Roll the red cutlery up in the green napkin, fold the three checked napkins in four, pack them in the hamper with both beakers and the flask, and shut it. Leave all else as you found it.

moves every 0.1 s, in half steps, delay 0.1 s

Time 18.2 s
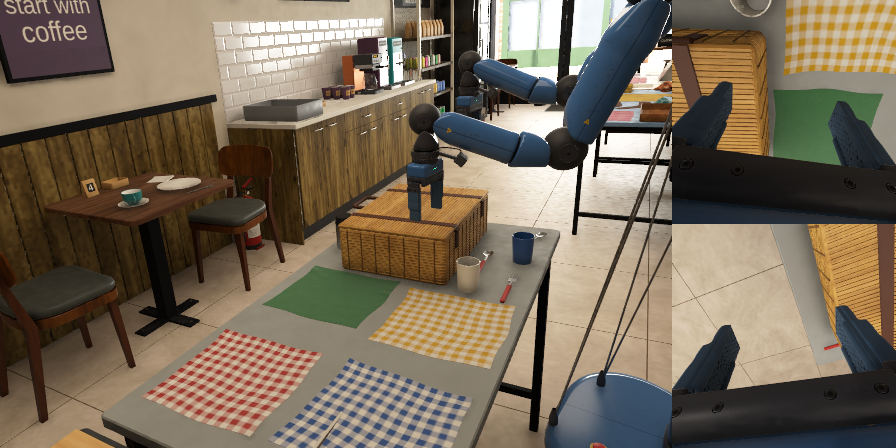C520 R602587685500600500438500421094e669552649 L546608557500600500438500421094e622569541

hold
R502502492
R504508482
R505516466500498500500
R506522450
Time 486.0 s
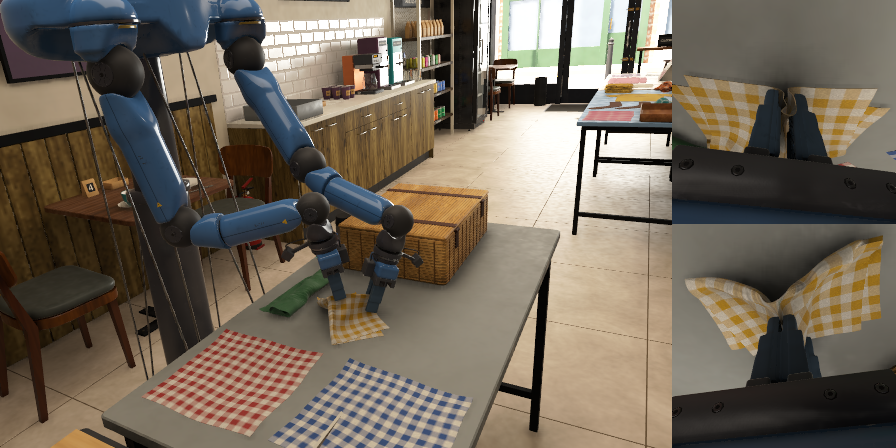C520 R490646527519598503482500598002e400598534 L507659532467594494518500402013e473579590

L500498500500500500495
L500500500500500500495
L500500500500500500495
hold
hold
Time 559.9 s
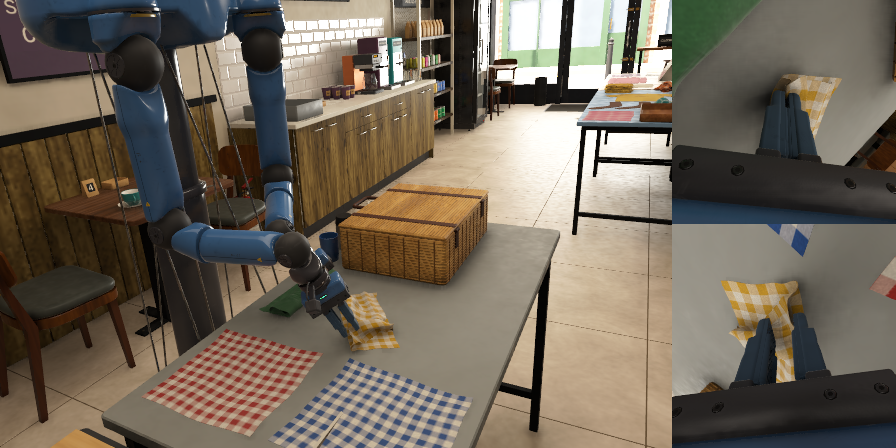C520 R496652501544589506411545492020e395596528 L489659551558581508579441515002e446596624

R508484510507528516500
R510486512509530514500
R512486513510530512500
R510486512508530512500
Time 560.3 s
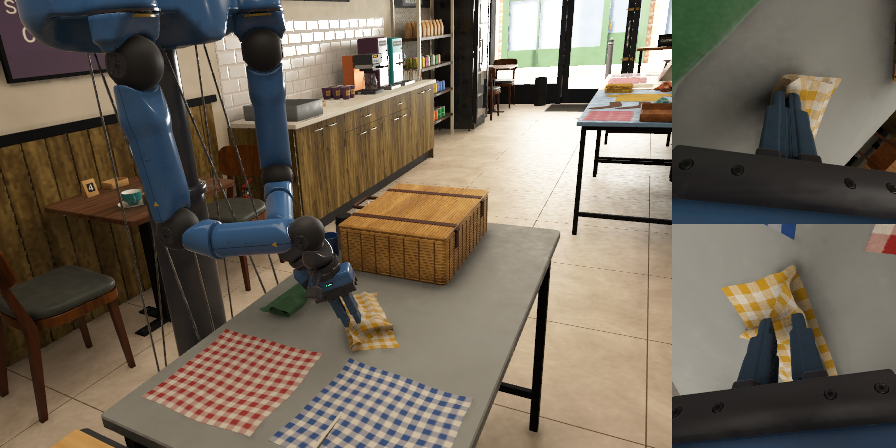C520 R498648503533594503407532517017e402596526 L489659551558581508579441515002e446596624

R510486512508530512500
R510488512508530512500
R512488513508530512497
R511490515508530512500
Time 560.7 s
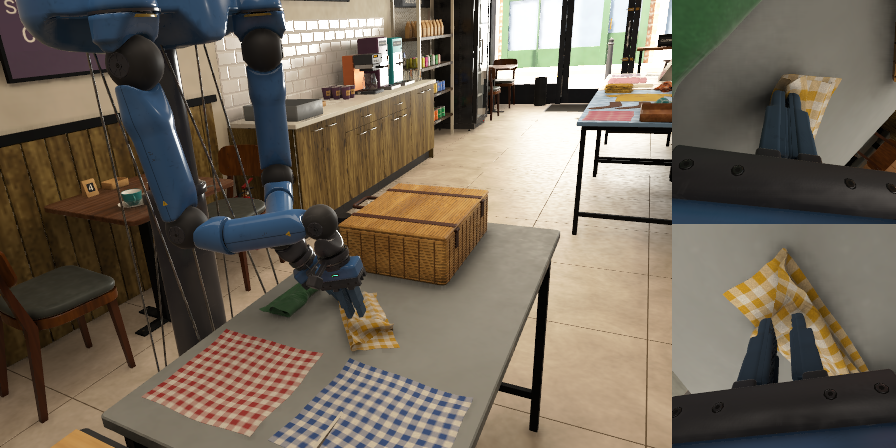C520 R500646506526597501410524537017e407595526 L489659551558581508579441515002e446596624

R511492515506530511500
R511494515506530509500
R511494515506530509500
R511494515504532509500
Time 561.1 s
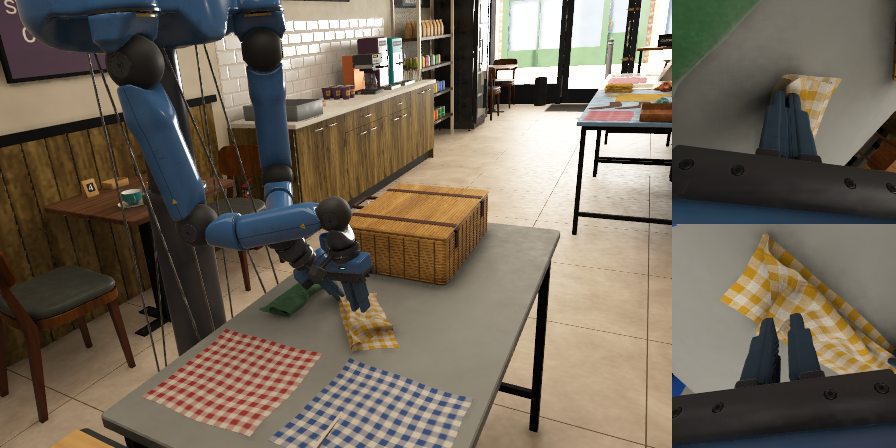C520 R502644509518598501420514558014e413594525 L489659551558581508579441515002e446596624

R511498517504532509500
R513500517504532509500
R513502517503532507500
R512502519503532507500
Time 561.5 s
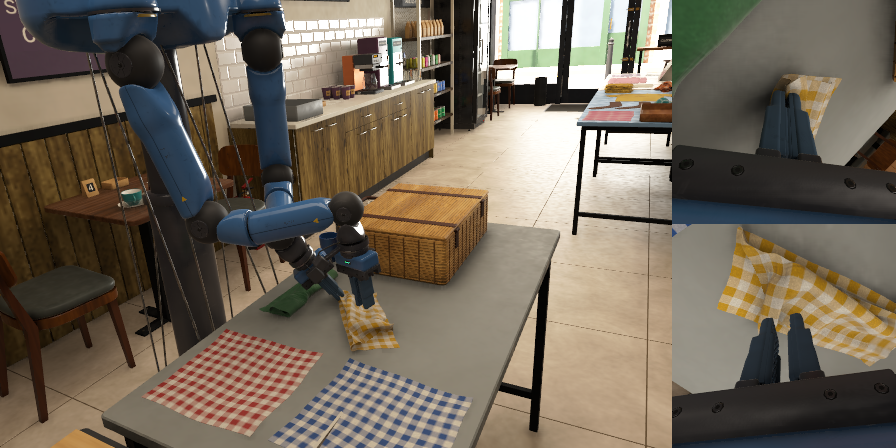C520 R505644513512599500436507577014e419592525 L489659551558581508579441515002e446596624

R510504519503532507500
R513504517501532506500
R513504517501532506500
R513502517503532507497
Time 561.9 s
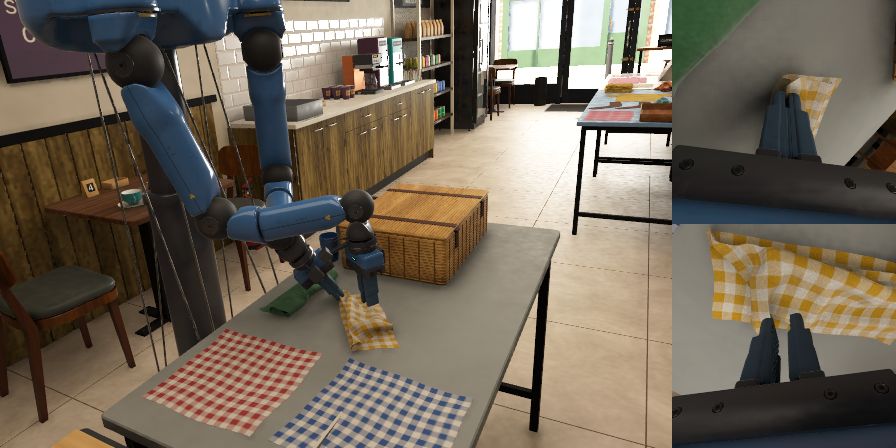C520 R508645517506600499457504590014e424591526 L489659551558581508579441515002e446596624

R512504519503532507500
R512504519503530507500
R509502514501524504500
R506500509501518504500
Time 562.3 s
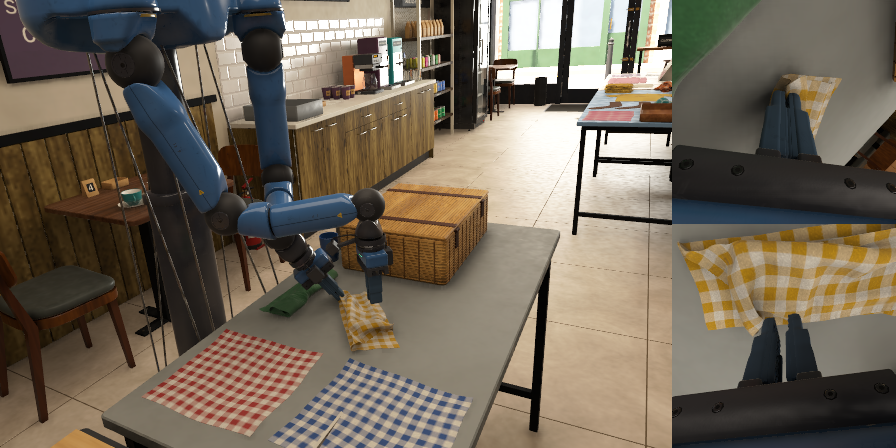C520 R511646520501600500479501598011e430589526 L489659551558581508579441515002e446596624

hold
hold
hold
R500510498
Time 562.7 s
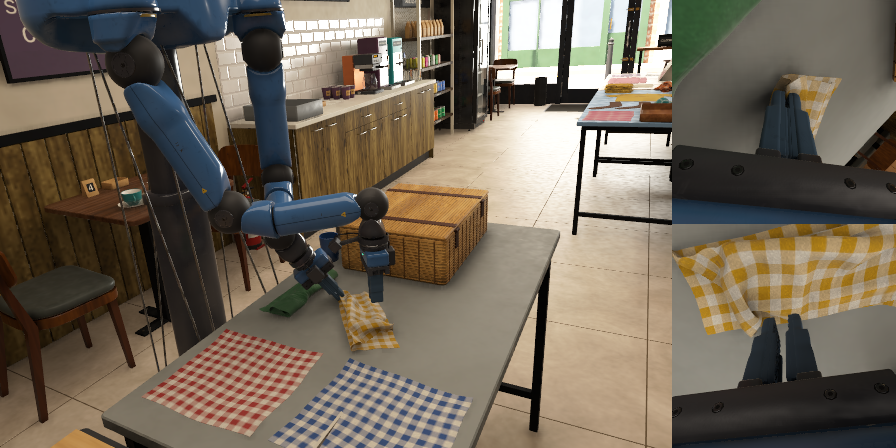C520 R511646521500600500485500599011e432588527 L489659551558581508579441515002e446596625

R501522496498500500500
R501530494
R502536492498500500500
R502538492497500497500
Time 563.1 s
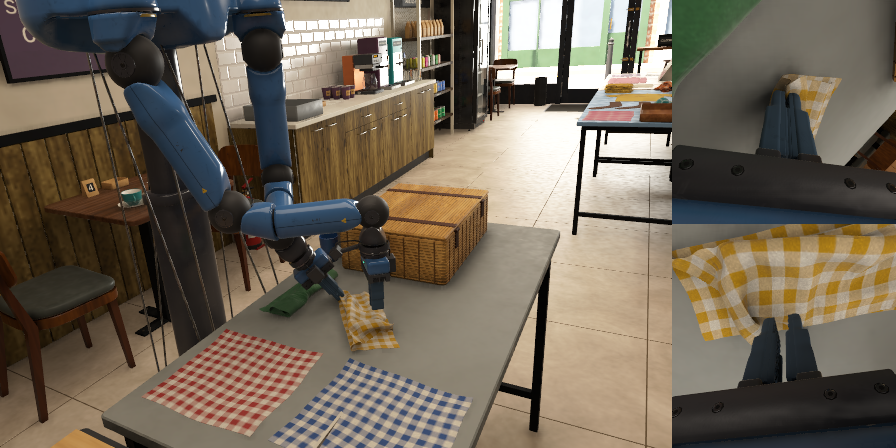C520 R511651520500600499485501599011e432588526 L489659551558581508579441515002e446596625

R501534494
R498528498498500500500
R498522498
R500518500
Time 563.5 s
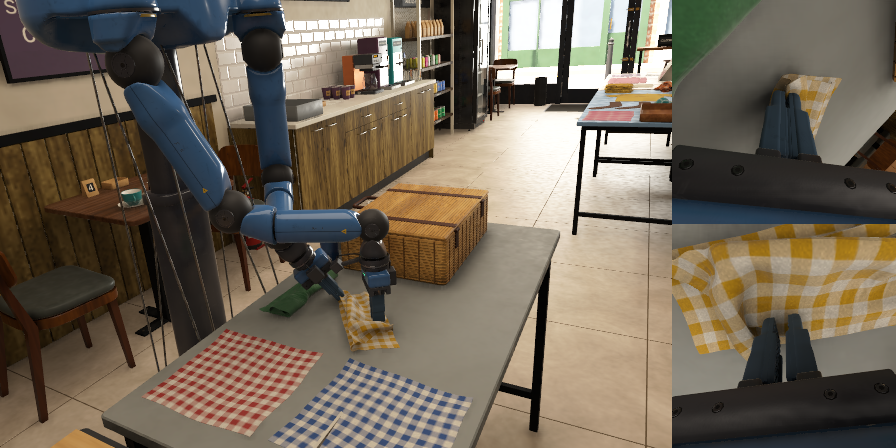C520 R511659519500600497485503599011e432588526 L489659551558581508579441515002e446596625

R500514500500500500511
R501508496
R502502490500500500521
R501502488
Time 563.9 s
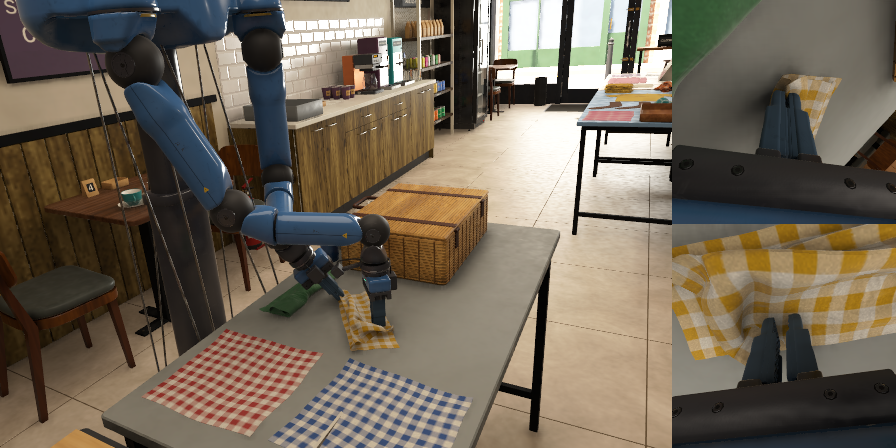C520 R512661518500600497485503599019e433587526 L489659551558581508579441515002e446596625

R501502488500500500517
R501502488
R501502488500500500510
R501502488
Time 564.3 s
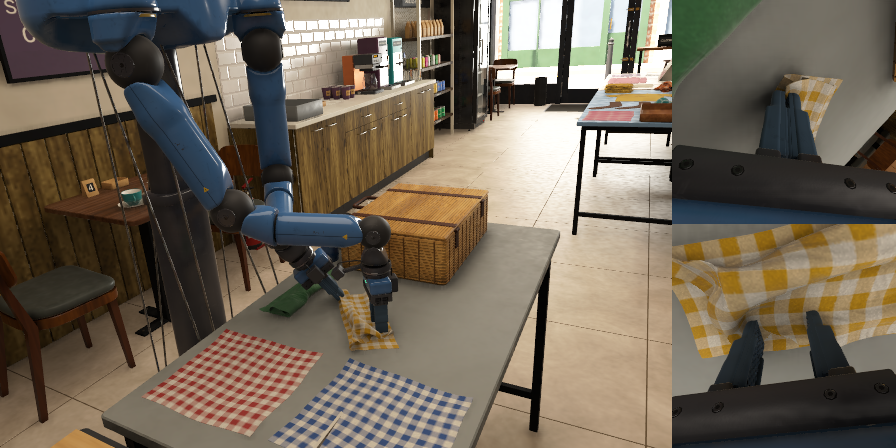C520 R512661516501600497485503599049e434587525 L489659551558581508579441515002e446596625

R500502490500500500510
R502502488
R502502488500500500511
R501500486
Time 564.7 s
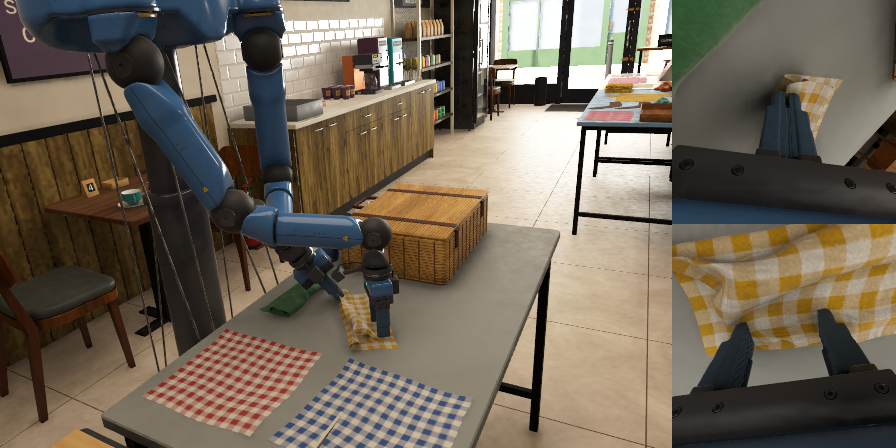C520 R512661514501600498485502599069e434587524 L489659551558581508579441515002e446596625

R501500488498500502510
R502500488
R502502488500500500510
R501502488
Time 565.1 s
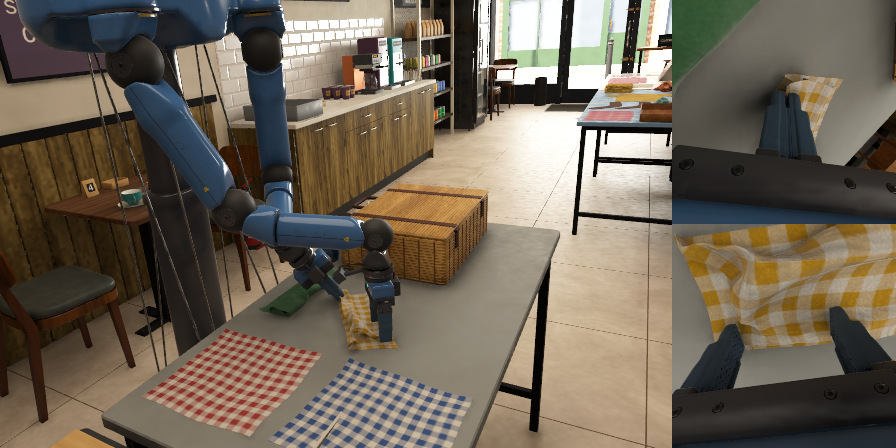C520 R513661511500600498485502599090e435586523 L489659551558581508579441515002e446596625

R501500488
hold
R501502496
hold
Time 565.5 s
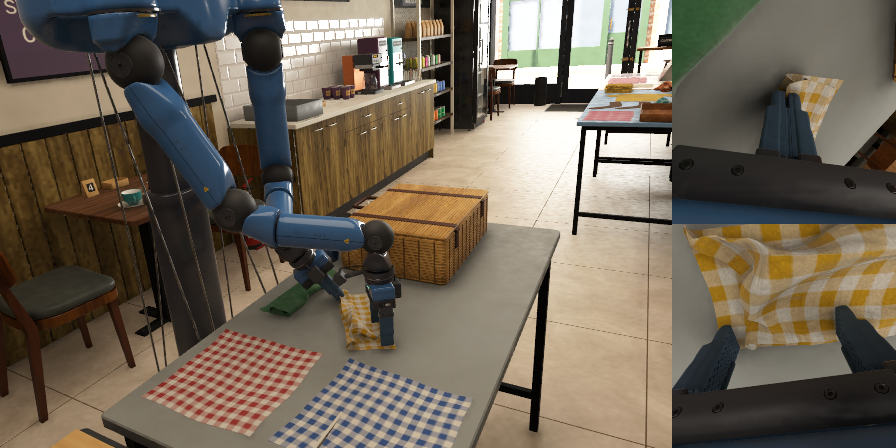C520 R513661509500600498485502599094e436586522 L489659551558581508579441515002e446596625

hold
R494500499
R490500498
R490500498
R492500498
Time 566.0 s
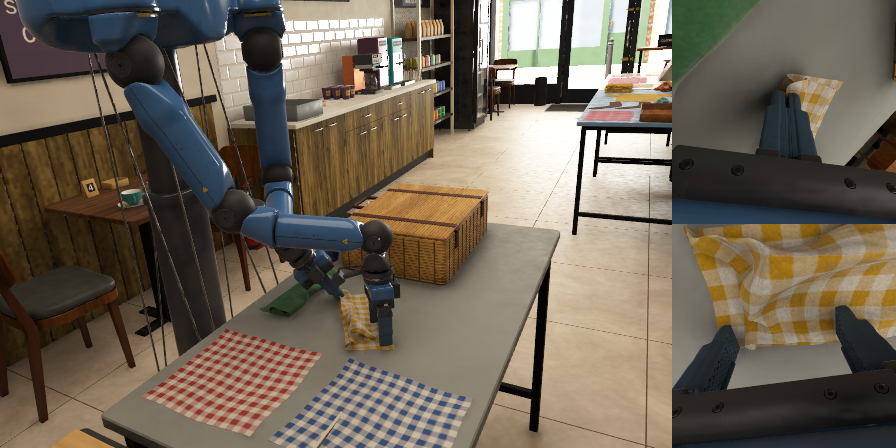C520 R512661509500600498485502599094e434586522 L489659551558581508579441515002e446596625

R490500498
R490502498
R492502498
R492500498
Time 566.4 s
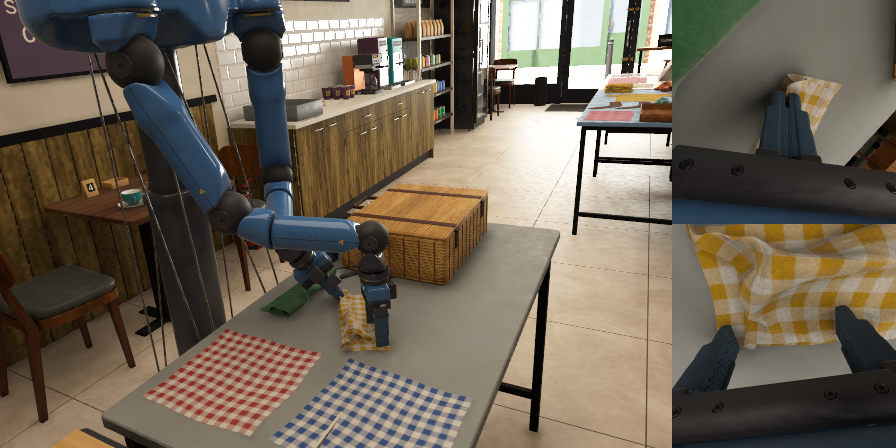C520 R510661508501600498485502599094e432587523 L489659551558581508579441515002e446596625

R494500499
hold
hold
L498500500500500500518
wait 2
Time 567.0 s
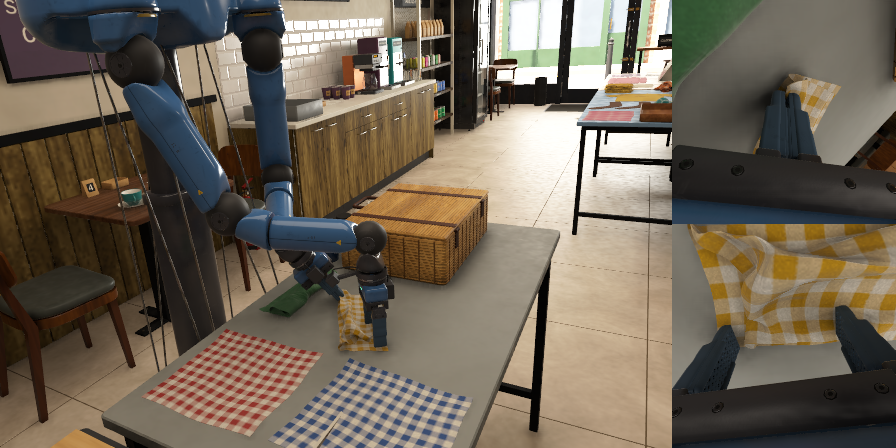C520 R509661508500600498485502599094e431588523 L489659551558581508580441515002e446596624

hold
hold
hold
L500498500500500500490
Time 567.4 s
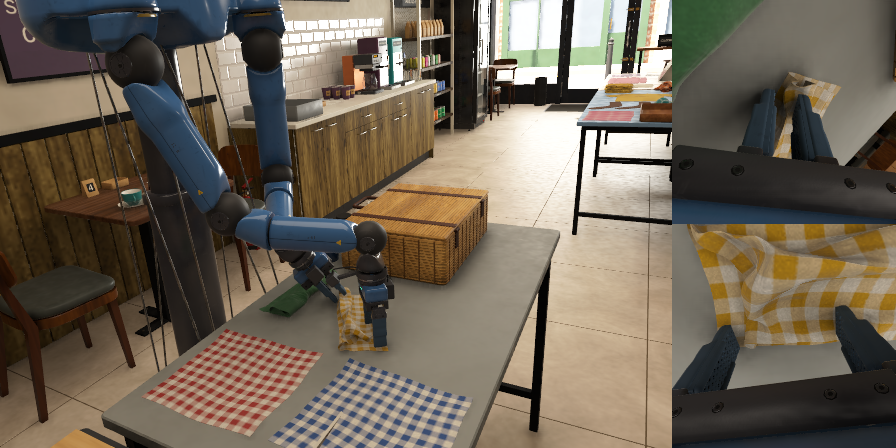C520 R509661508500600498485502599094e431588523 L489659551558581508579441515020e446596624

R500494500 L500492502499500506500
R500488500 L498484502499502514495
R500482500 L496478501498504518500
R500476502 L496476501498504520512
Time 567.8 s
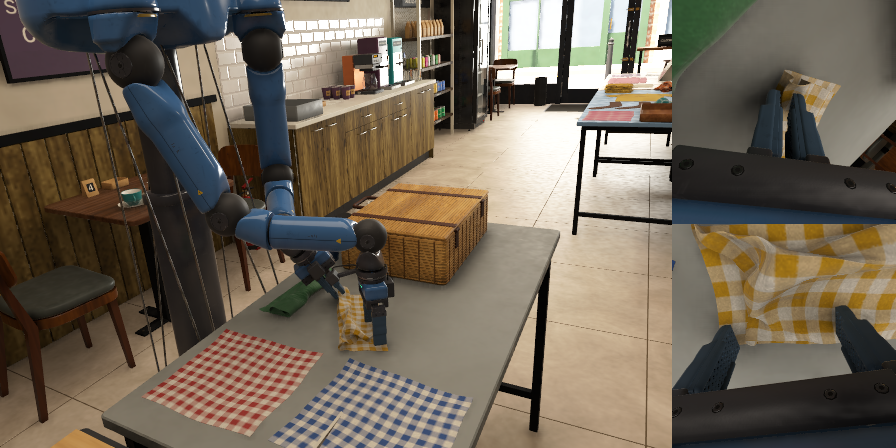C520 R509659508500600498485502599094e431588523 L489656551552585507584447515010e446596625

R498474502 L500476502500510520500
R498474500 L504476501500516520504
R494476499500500498500 L509482498501520516500
R488476499501500496500 L515488497501524513503
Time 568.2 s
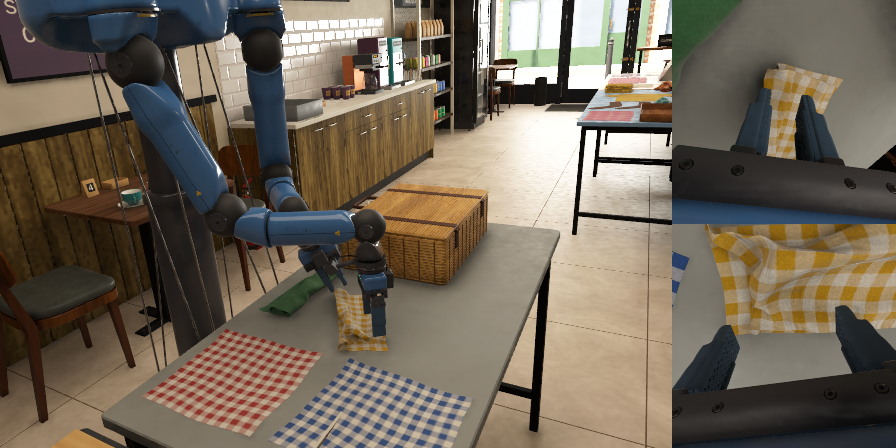C520 R509654508501600498485502599094e430588523 L489651552539592502592461507026e445596627

R484478501501500496500 L517490497502526511500
R480480500501500494497 L516490499502528511500
R478484499501500494500 L517492497502528509500
R476488499503500495500 L517492497502526509505
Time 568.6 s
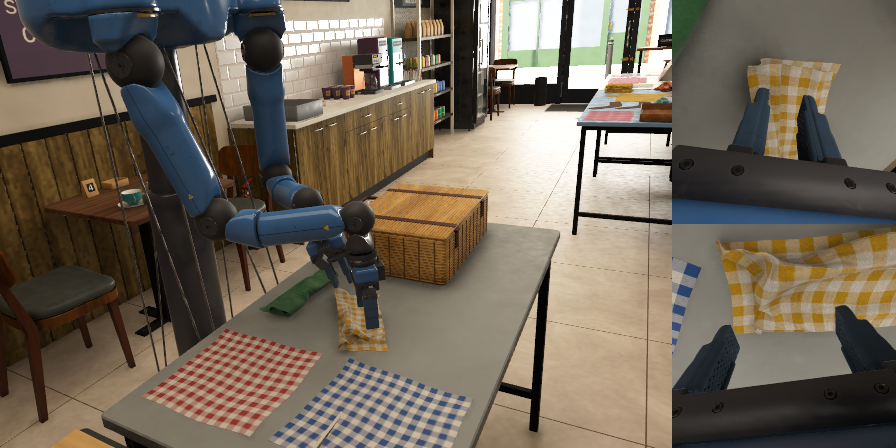C520 R505649508505600498485502599094e424591523 L493649551531595497594469487029e445596627

R475488501504500493495 L517492497502526511500
R473486500502500492500 L519490498502528511503
R474486499501500494500 L519490498502528509500
R474488499501500494500 L516492499502528509500
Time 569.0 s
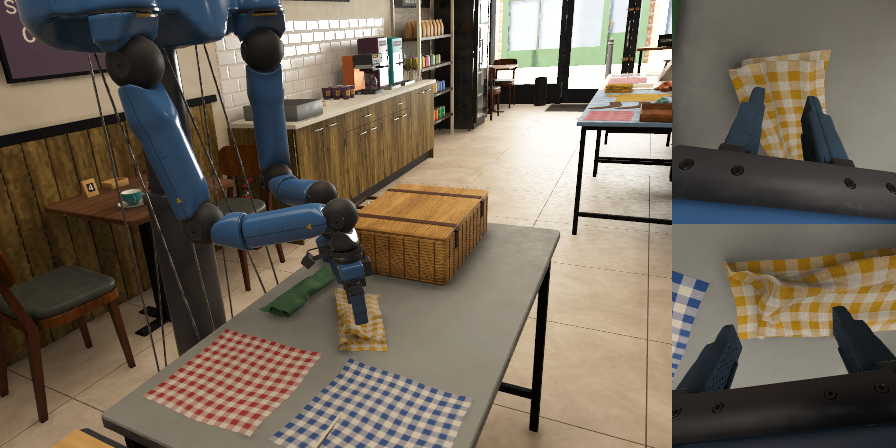C520 R499646508510599500485501599089e416593524 L497647550522597492591477467037e445596625

R475488501502500492500 L515492499502526511500
R477488503504500493496 L516490499500526510505
R478490508503500495500 L516492499502528511500
R479490510501500494500 L516492499502528511503
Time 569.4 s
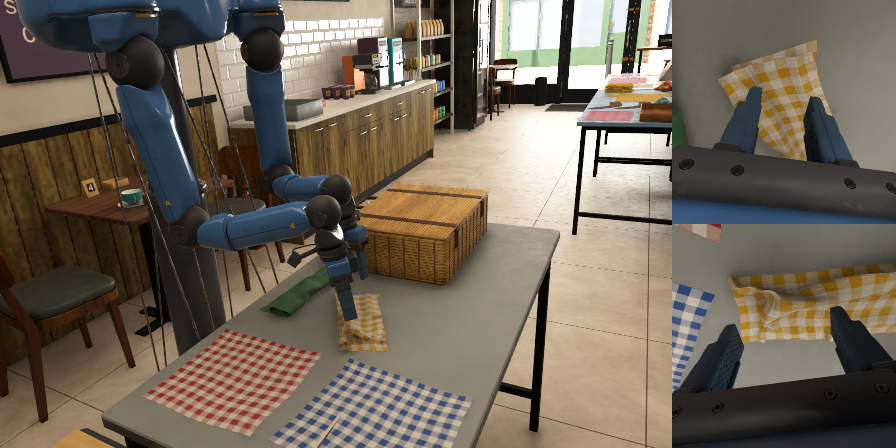C520 R494643508516599502485500599085e408595526 L500645550512599490584484448042e447596622

R483492513 L517490497502526509500
R485496513500500498500 L515492495502526509504
R489496514500500498500 L516492493502528509500
R492498517500500498497 L516492491500528508504
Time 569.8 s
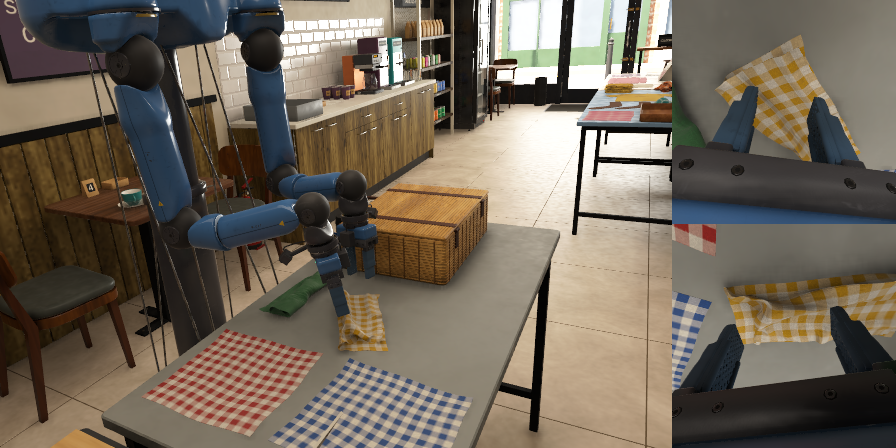C520 R490642511518598502485500599085e403596527 L504644549503599490572491431049e451596617

R494498517500500498500 L515494487500528508500
R495498515 L514494483502528511506
R495500513 L513494476500528508500
R497500514 L512496472500528508506
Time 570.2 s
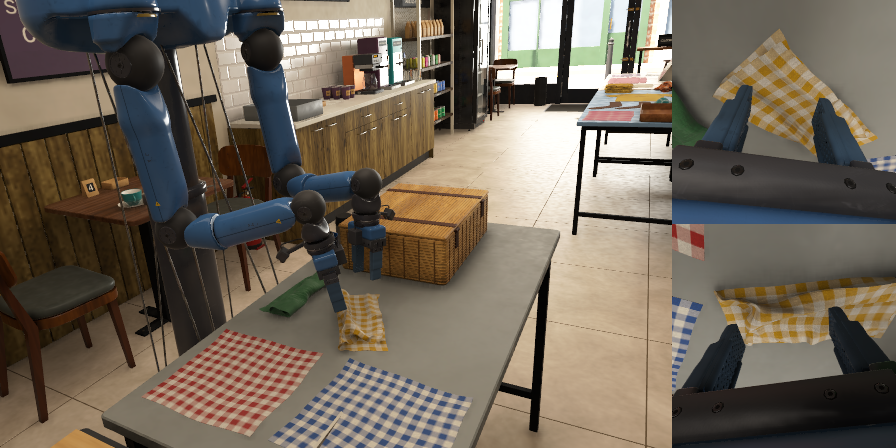C520 R489642515520598503485500599082e400596528 L507642546493599491556496417059e457595611

R497500514 L511498468500526508500
R497500514 L512498464499526506506
R497500514500500498500 L510498461499526506500
R497498514 L508498461499526506506
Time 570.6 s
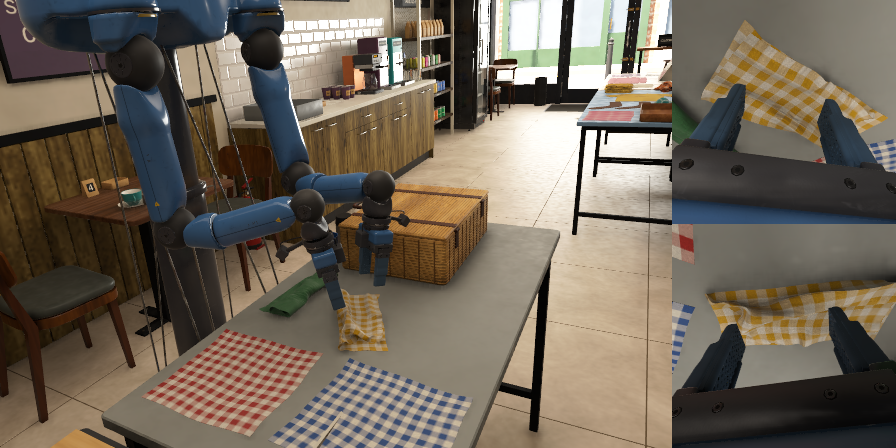C520 R488642518520598503485500599082e399596528 L510642539486599493538498407071e464592603

R496498511 L508498461499524506500
R496500511 L508498463499524504503
R497502514 L508498471499520504500
R498500512 L507498479499514504500
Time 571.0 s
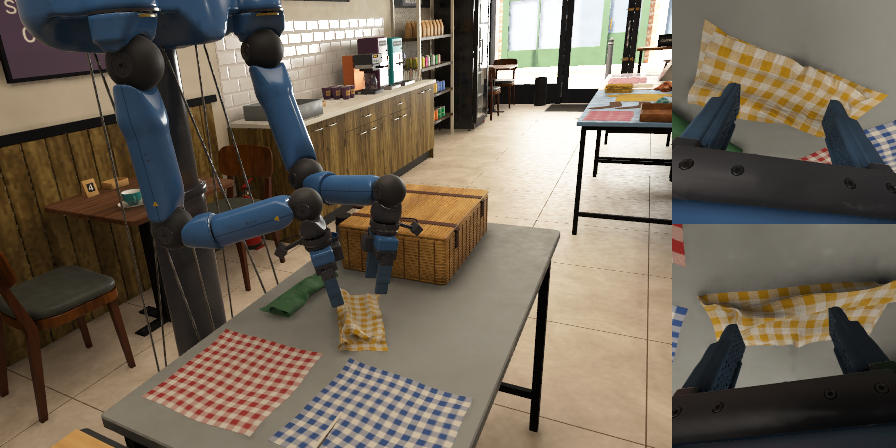C520 R487642521520598503485500599082e397596529 L512642530480598496518499402080e472587593

hold
hold
L498500500
hold
